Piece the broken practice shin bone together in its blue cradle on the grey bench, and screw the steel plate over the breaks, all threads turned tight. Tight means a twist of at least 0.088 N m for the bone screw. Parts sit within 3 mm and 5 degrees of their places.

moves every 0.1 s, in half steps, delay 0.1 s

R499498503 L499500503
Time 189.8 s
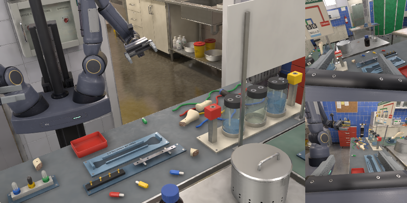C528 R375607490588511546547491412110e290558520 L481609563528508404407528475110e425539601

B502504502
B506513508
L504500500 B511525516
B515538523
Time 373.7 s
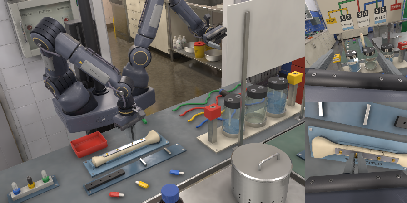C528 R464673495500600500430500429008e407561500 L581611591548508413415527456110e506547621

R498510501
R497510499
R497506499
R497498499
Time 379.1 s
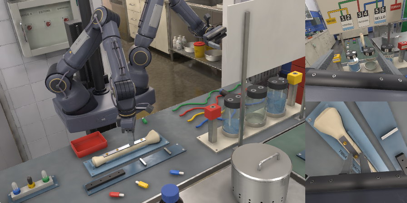C528 R464675495500600499508500400017e447564551 L580611591548508413415527456110e506547621

R497498499500388500500
R497498499500386500500
R498500501500388500500e471482463
R498500501500390500500
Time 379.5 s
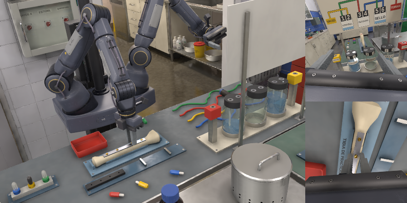C528 R464675495500600499580500440017e440559542 L581611591548508413415527456110e506547621

R498498501500390500500
R496498502500388500500
R496498502501390502500
R498498501501388502500
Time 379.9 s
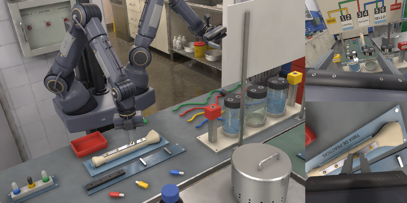C528 R464675495500600500598500519017e433555534 L581611591548508413415527456110e506547621

R498498501500390500500
R497500499500390500500
R497500499500388500500e476500465
R498500501500388500500
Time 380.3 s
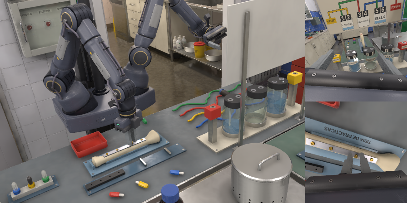C528 R464675495500600500551501586017e426554525 L581611591548508413415527456110e506547621

R496498502500390500500
R496498502500390500500
R498498501500392500500
R498500501500390500500
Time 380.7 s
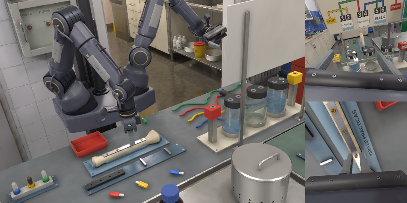C528 R464675495500600500470500596017e420555517 L581611591548508413415527456110e506547621

R497500499500390500500
R496500500500388500500e481508469
R498498501500388500500
R499498503500390500500
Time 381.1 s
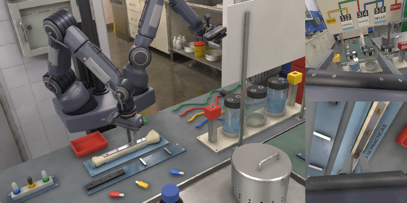C528 R464675495500600500410500543017e415557510 L581611591548508413415527456110e506547621

R498500501500388500500
R496500500500388500500
R496498500500388500500
R498498501500396500500
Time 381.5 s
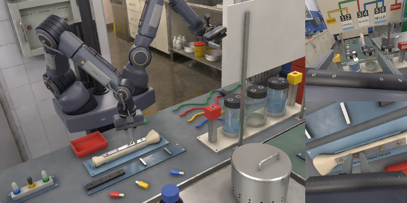C528 R464675495500600500408500461017e410560503 L581611591548508413415527456110e506547621

R498500501500434500500
hold
hold
hold
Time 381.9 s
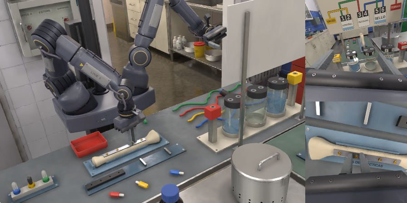C528 R464675495500600500430500428017e407562499 L581611591548508413415527456110e506547621

R496498502500500500483
hold
hold
hold
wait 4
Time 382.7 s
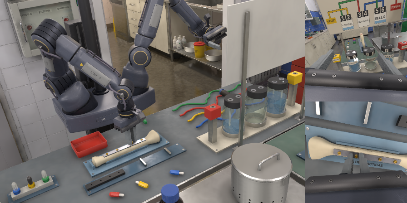C528 R464675495500600500430499428009e407562499 L581611591548508413415527456110e506547621

hold
hold
R498498501500526500500
R498500501499570498500
R498500501499600498500e519482531
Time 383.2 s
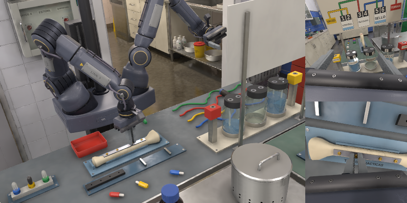C528 R464675495499600500425499434008e408562499 L581611591548508413415527456110e506547621

R497500499502608499500
R497500499500610500500
R497500499500612500500
R498500501500610500500
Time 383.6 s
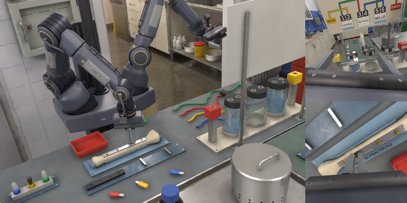C528 R464675495500600500400500507008e412558506 L581611591548508413415527456110e506547621

R498500501500614500500
R496500502500610500500e526488541
R496500502499610498500
R496500502500612500500
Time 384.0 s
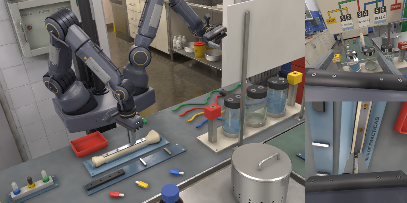C528 R464675495500600500430500572008e417556513 L581611591548508413415527456110e506547621

R497500499500610500500
R497500499500612500500
R498500501500612500500
R496500502500610500500
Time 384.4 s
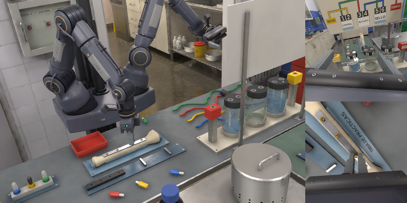C528 R464675495500600500507500600008e423554521 L581611591548508413415527456110e506547621

R496500502500610500500
R496500502500612500500
R496500502500612500500e535506545
R496500502500612500500
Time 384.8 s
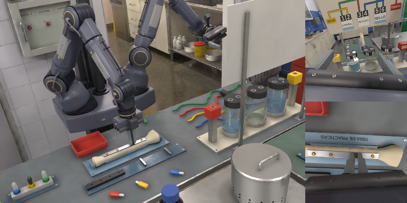C528 R464675495500600500585500553008e429555528 L581611591548508413415527456110e506547621

R496500502500612500500
R498500501500608500500
R498500501500612500500
R498500501500612500500
